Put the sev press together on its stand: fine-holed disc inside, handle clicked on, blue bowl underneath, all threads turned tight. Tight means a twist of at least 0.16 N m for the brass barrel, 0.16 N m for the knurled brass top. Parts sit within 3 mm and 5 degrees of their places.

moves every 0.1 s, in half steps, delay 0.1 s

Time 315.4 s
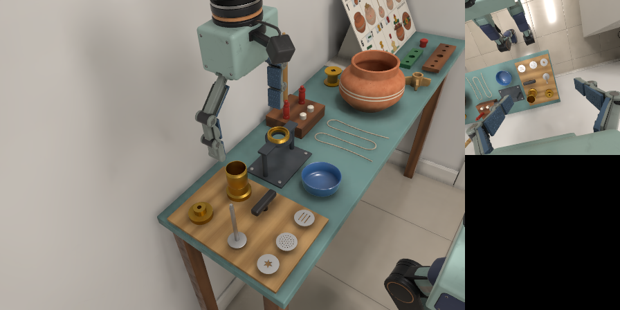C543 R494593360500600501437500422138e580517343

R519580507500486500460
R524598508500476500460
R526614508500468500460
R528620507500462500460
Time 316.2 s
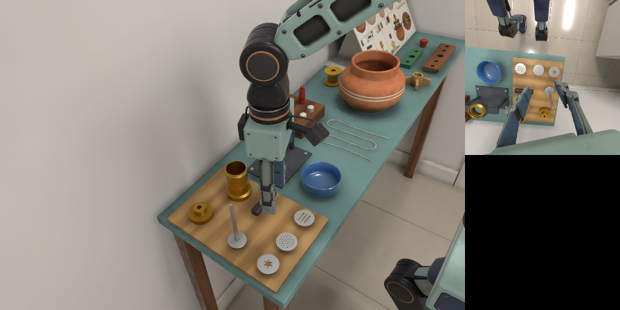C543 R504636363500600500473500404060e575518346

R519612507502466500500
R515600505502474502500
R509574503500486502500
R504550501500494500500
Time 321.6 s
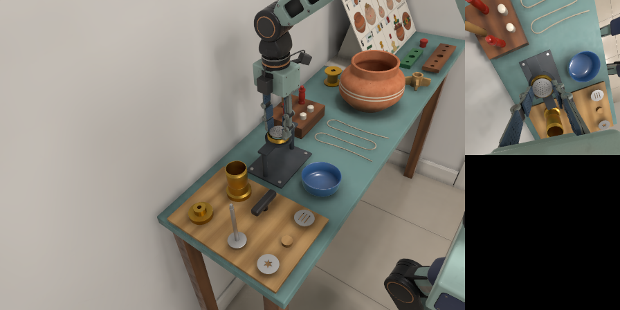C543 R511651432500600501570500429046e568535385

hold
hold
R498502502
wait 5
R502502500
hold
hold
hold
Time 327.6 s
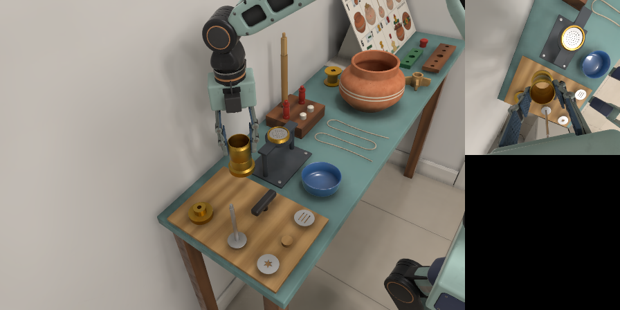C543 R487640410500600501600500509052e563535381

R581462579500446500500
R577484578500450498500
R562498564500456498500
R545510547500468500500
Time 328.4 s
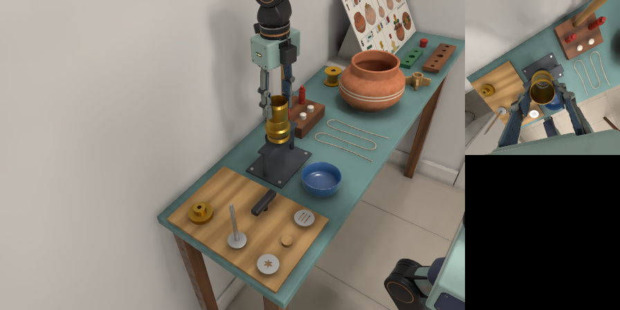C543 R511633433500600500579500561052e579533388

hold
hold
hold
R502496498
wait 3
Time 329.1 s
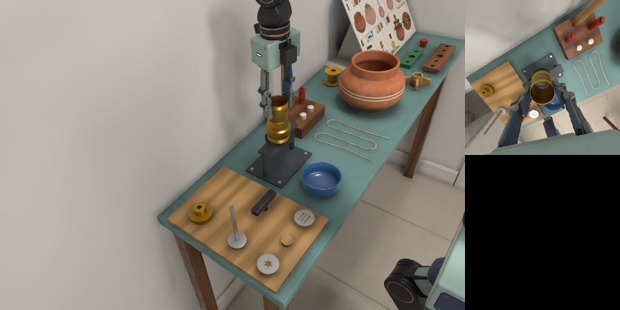C543 R511633433501600500579499561052e579533388

R502506500
R502514500
R502518500
R500516500
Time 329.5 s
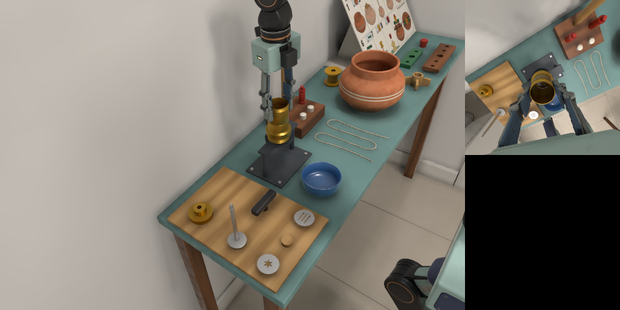C543 R511636433501600500579499561052e579533388

hold
hold
R500500500500538500500
R500500500500578500500
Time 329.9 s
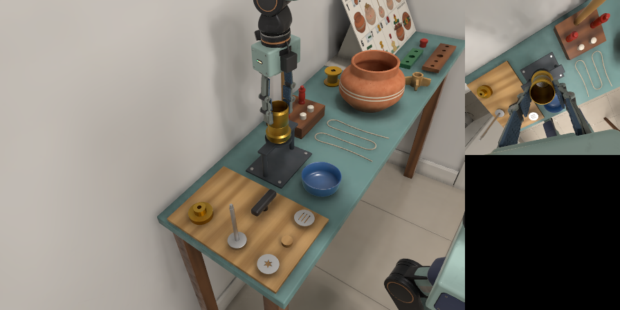C543 R511637433501600500581499558052e579533389

R500500500500596500500
R502500500502604500500
R502500500502608500500
R502500502500606500500
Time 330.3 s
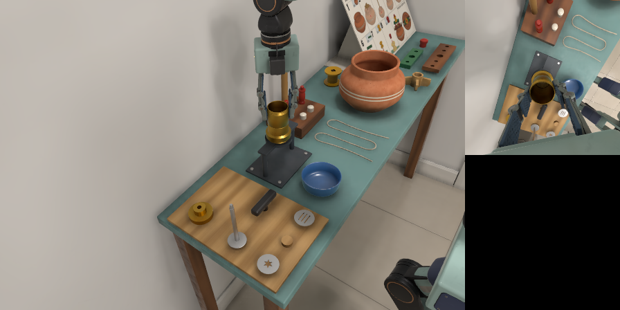C543 R511637432500600501599500487052e576532385

R502500502500606500500
R502500502500610500500
R502500500500608498500
R502500500500606498500
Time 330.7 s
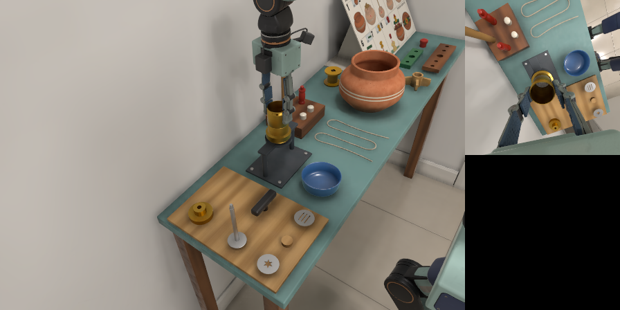C543 R511638433500600500559500419052e572531381

R502500500500608498500
R502500500500608498500
R502500500500606498500
R502500500500608498500
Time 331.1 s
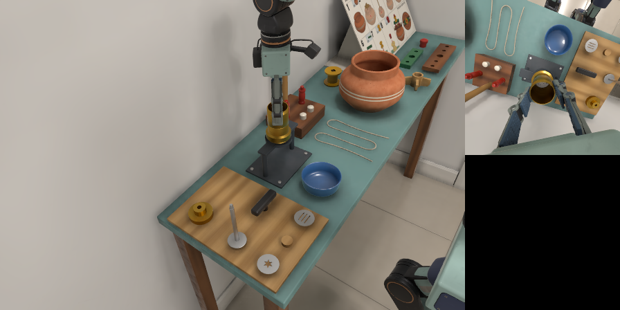C543 R511638433500600500481500402052e568530377

R502500500500608500500
R502498498500608500500
R502498498500608500500
R502498498500608500500
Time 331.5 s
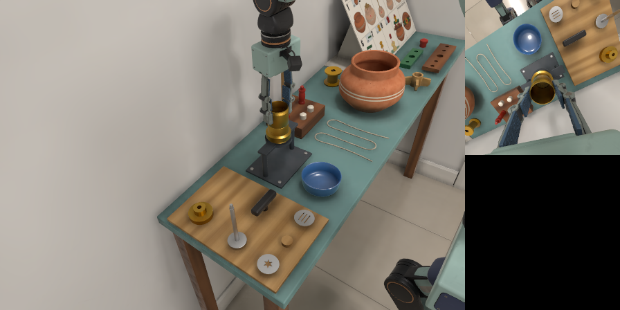C543 R511638433500600501415500447052e564530374

R502498498500606500500
R500498498500606500500
R500498498500610500500
R500498498500610500500
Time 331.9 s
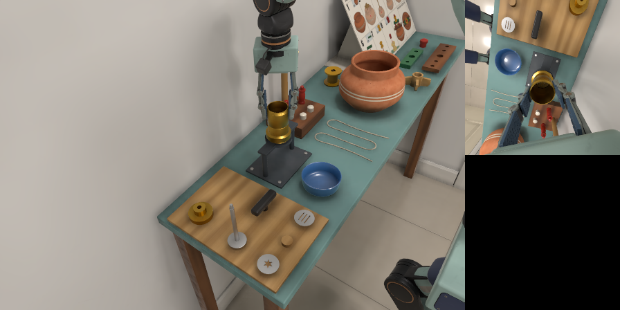C543 R511638433500600501403500524052e561530370

R500498498500608500500
R500498498500608500500
R500498498500608500500
R498498498500606500500
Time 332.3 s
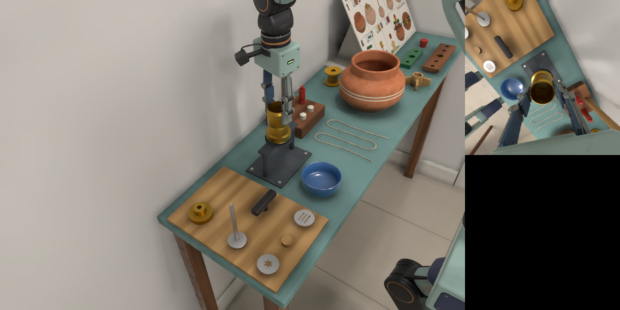C543 R511638433501600500452500587052e557531367

R498498498500608500500
R498498498500610500500
R498498498500610500500
R498498500500606500500
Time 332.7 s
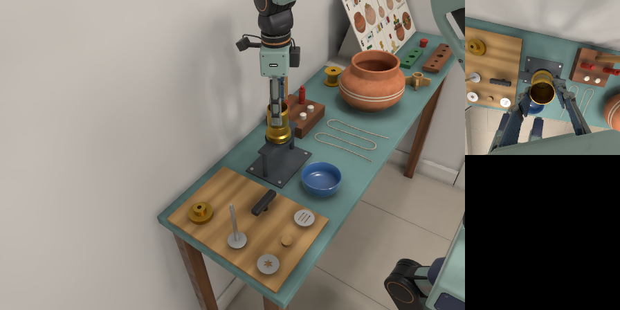C543 R512638433501600500531500595052e552533363

R498498500500598500500
R498498500500584500500
R498498500502550500500
R498498500502518500500
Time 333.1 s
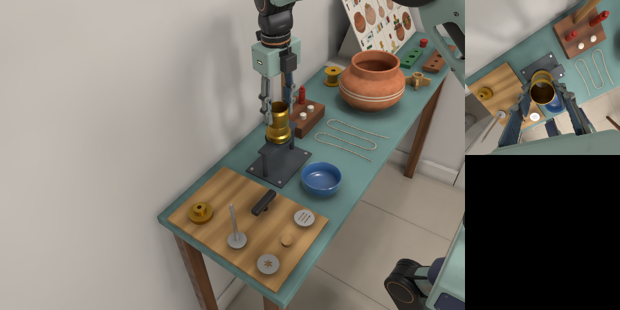C543 R511638433501600500584500554052e548535360

hold
hold
R498500500500498500512
hold
hold
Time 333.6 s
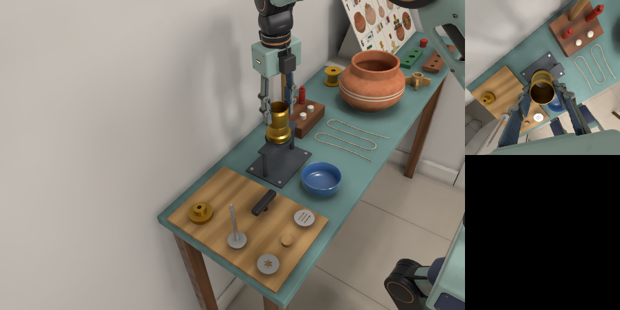C543 R511638433500600500586500551053e547535359

hold
R502502502500480500500
R502502500500444500500
R502500500500412500500
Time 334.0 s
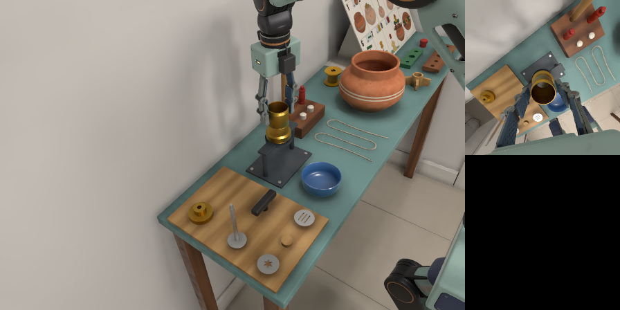C543 R511638433500600500583500556064e547535360

R500500500500398500500
R500500500500394500500
R500498500500392500500
R500500500500394500500
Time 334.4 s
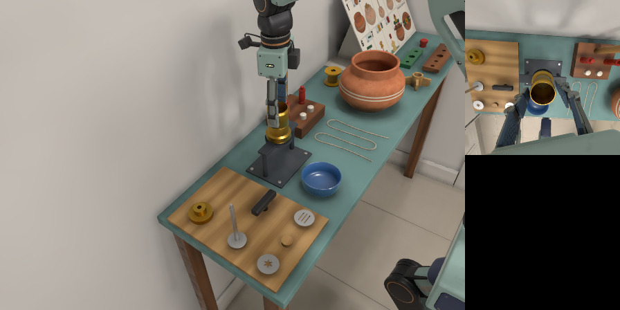C543 R511638433501600500524500597064e552533363

R500500500500392500500
R500500500500392500500
R500500500500392500500
R500500500500392500500
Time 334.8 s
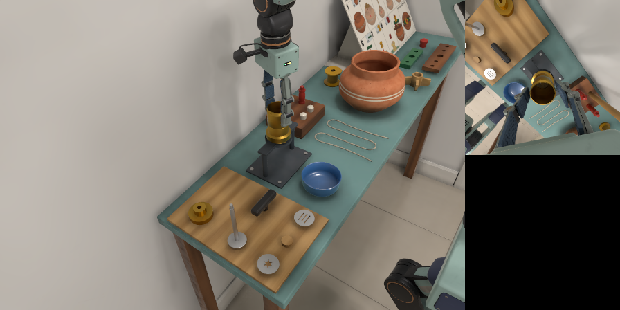C543 R511638433501600501446500584064e556531367

R500500500498390500500
R502500500498392500500
R500500502500392500500
R500500500500392500500
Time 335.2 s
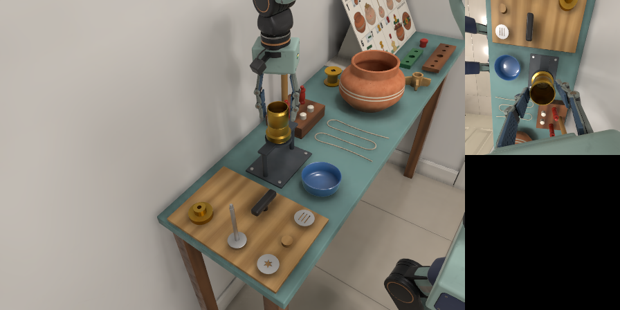C543 R511638433500600500402500518064e560530370

R500500500500394500500
R502500500500390500500
R502500500500390500500
R500500500500392500500
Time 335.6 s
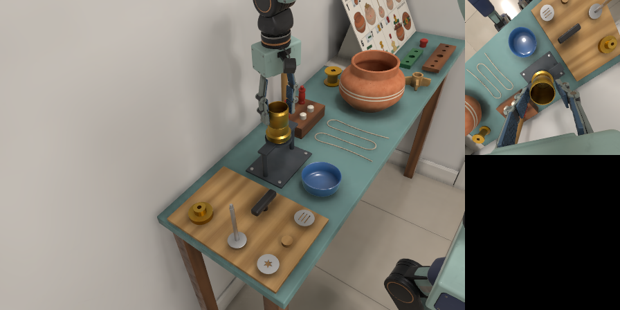C543 R511638433500600501419501441064e564530374

R500500500500394500500
R500500500500392498500
R500500500500390498500
R500500500500394500500
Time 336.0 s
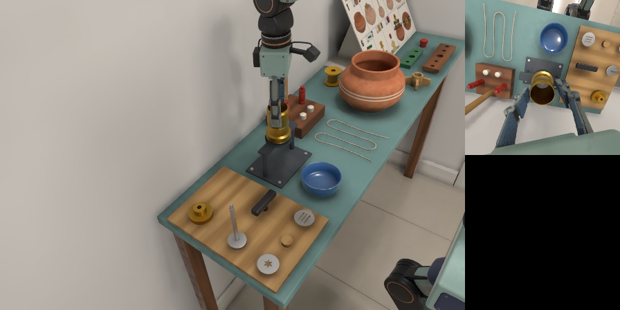C543 R511638433501600501489501401064e568530377

R500500500498392500500
R500500500498392500500
R500502502500390500500
R502500500500390500500
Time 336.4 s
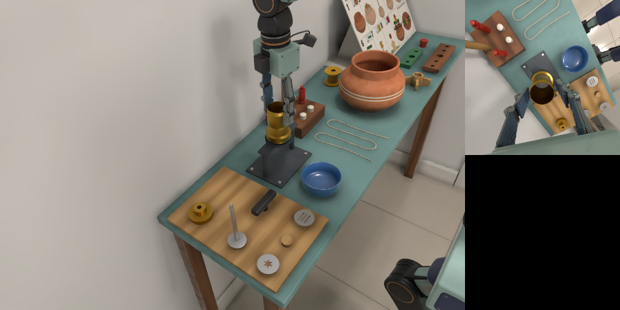C543 R511638433501600500564500423064e571531381

R500500500500394500500
R500500500500392500500
R500500500500392500500
R500500500498396500500
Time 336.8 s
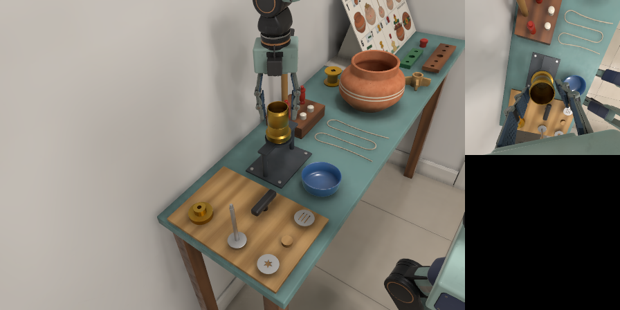C543 R511638433501600501600499494064e575532385

R500500500498404500500
R500500500500430500481
R500500500500468500500
R500500500
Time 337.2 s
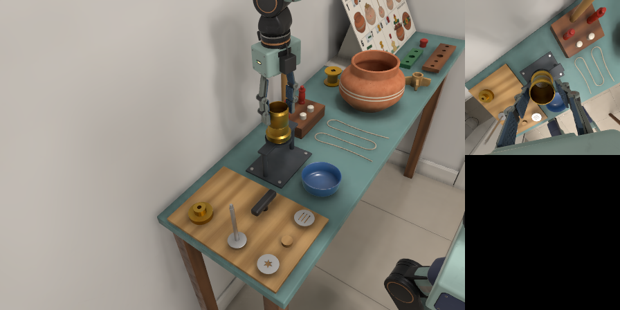C543 R511638433501600501581499558064e578533389

hold
hold
hold
R500500500500520500492
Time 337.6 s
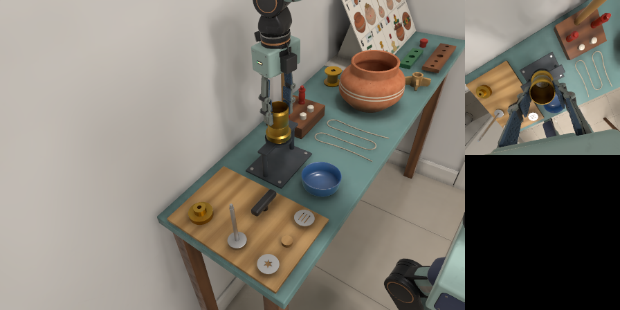C543 R511638432501600500579499561053e578534389

R500500500500558500500
R500500502500588500500
R500500502502602500500
R500500502502604500500
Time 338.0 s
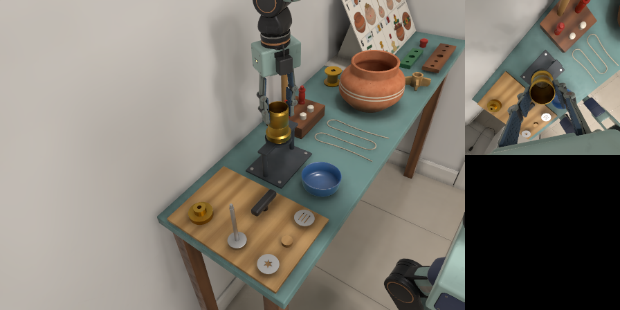C543 R511638432501600500596499527053e576533387

R502500502502606500500
R502500502500608500500
R502500502500606500500
R502500502502606500500
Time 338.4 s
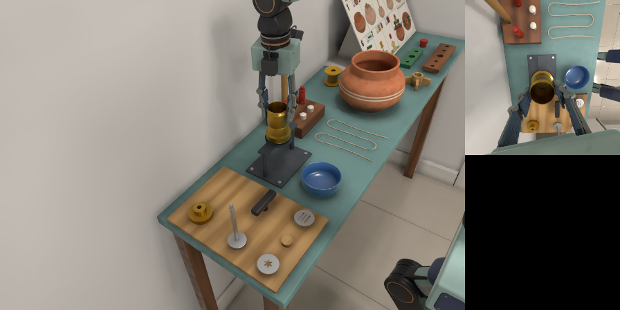C543 R511638432500600500586500449053e573531383

R502500500502608498500
R502500500502608500500
R502500500500608500500
R502500500500608500500
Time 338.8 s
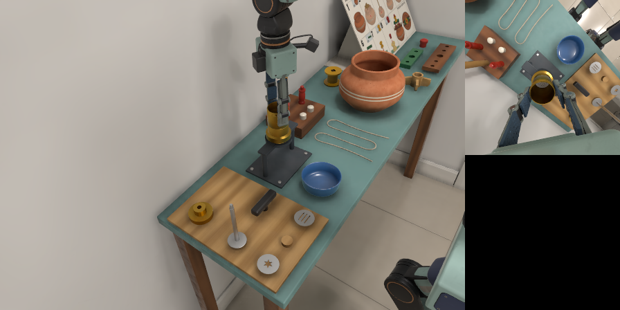C543 R511638433500600500522500402053e569530379

R502500500500608498500
R502500500500608498500
R502500500500610498500
R502500498500608500500
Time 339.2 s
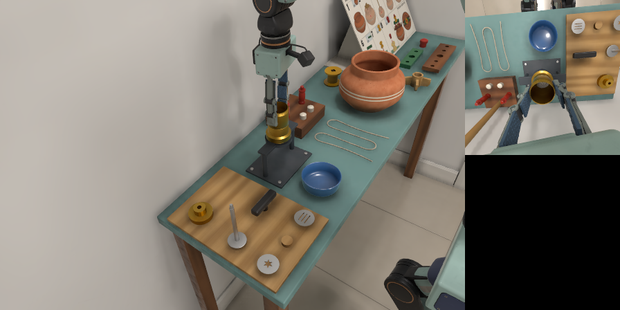C543 R511638433500600500444500417053e565530375

R502500498500608500500
R502500498500606500500
R502500498500606500500
R500500498500606500500
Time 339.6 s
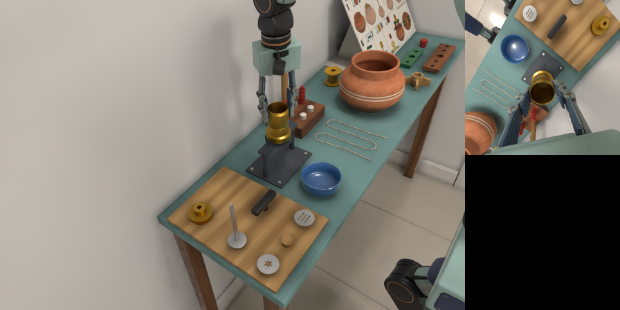C543 R511638433500600501401500485053e562530371

R500500498500606500500
R500500498500608500500
R500500498500610500500
R500500498500608500500
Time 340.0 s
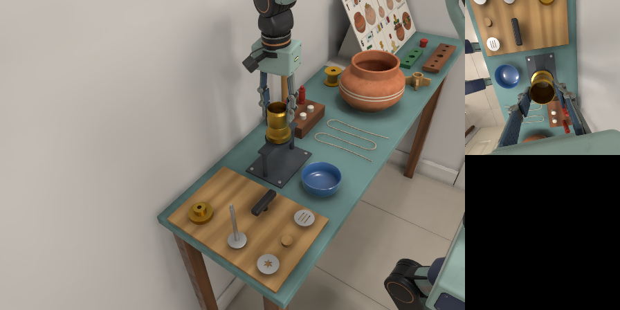C543 R511638433500600501421500561053e558531368

R498500498500606500500
R498500498500608500500
R498500498500608500500
R498500498500608500500
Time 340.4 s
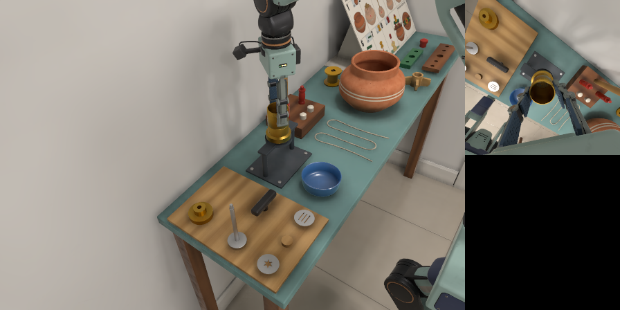C543 R512639433500600500490500600053e553532364

R498500500500608500500
R498500500500604500500
R498500500500594500500
R498498500500570500500e476512482
